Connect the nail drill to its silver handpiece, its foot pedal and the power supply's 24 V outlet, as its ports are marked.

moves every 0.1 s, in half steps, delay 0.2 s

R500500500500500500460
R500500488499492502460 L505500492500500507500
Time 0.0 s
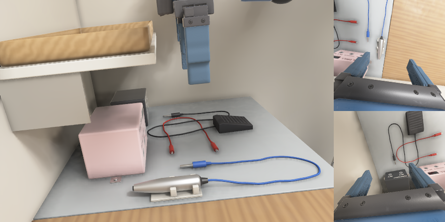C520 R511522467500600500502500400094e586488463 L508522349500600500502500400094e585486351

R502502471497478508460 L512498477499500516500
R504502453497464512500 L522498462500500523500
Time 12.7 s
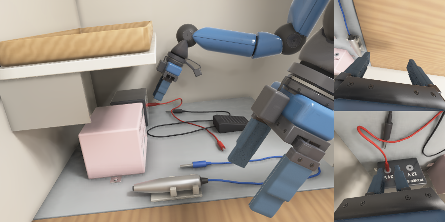C520 R486566470447585491517500401028e594527465 L521555324447585499502500400094e622534349

R555496400498444499500
R553502396499444497500
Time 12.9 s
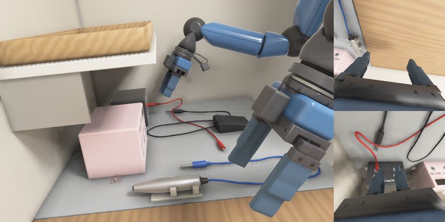C520 R491563464449585484531501405028e599529465 L521554324447585499502500400094e622534349

R552500398501444498500
R554500399500444500500
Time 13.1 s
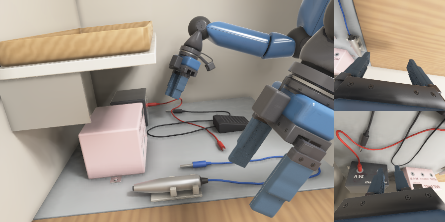C520 R499562451455585471554500416028e602530463 L521554324447585499502500400094e622534349

R556500398498446499500
R556500398498446499500
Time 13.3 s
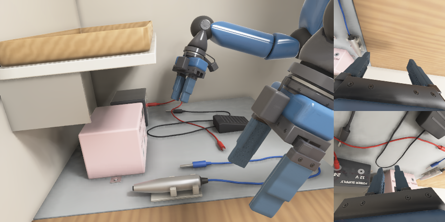C520 R504562440462585463570501429028e604531461 L521555324447585499502500400094e622534349

R555500400500446500500
R554500402500446500500
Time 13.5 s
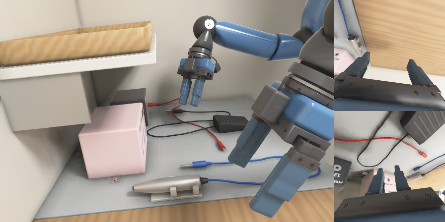C520 R510562428471585456583500445028e605531459 L521554324447585499502500400094e622534349

R554504406498444499500
R549518418498444499500
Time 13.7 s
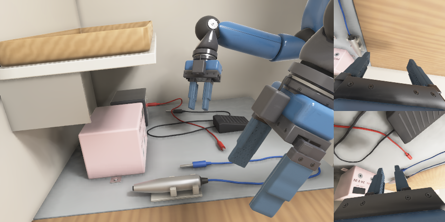C520 R517562417480585451593501463028e605531457 L521554324447585499502500400094e622534349

R540530436500450500500
R525538464500462500500
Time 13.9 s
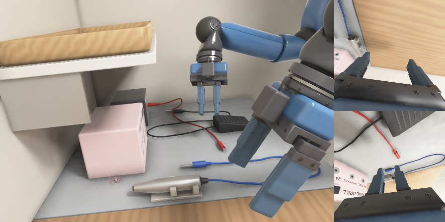C520 R521563409488585449598500479028e604531455 L521555324447585499502500400094e622534349

R511534486498474499500
R504520498
